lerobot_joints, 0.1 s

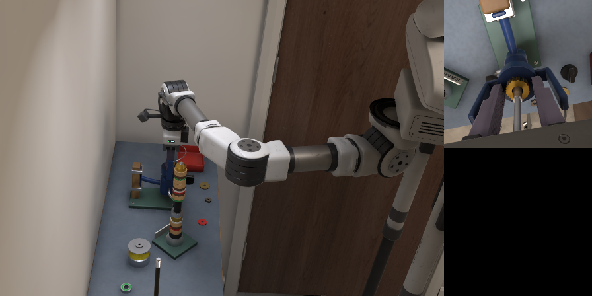R joints -31 91 93 90 89 87 113, 786 -128 146, 0 0 -100, 16 -99 0, 34. Torso joints 662. Camera 544 1287 1189, 6 -82 -56, -98 -14 10
{"j1.pos": -31.5, "j2.pos": 91.4, "j3.pos": 93.2, "j4.pos": 89.5, "j5.pos": 88.6, "j6.pos": 86.9, "j7.pos": 112.9, "grip.pos": 31, "t1.pos": 661.6}

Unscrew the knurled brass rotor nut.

{"j1.pos": -31.5, "j2.pos": 91.7, "j3.pos": 92.7, "j4.pos": 89.6, "j5.pos": 88.4, "j6.pos": 87.4, "j7.pos": 138.9, "grip.pos": 31, "t1.pos": 656.3}
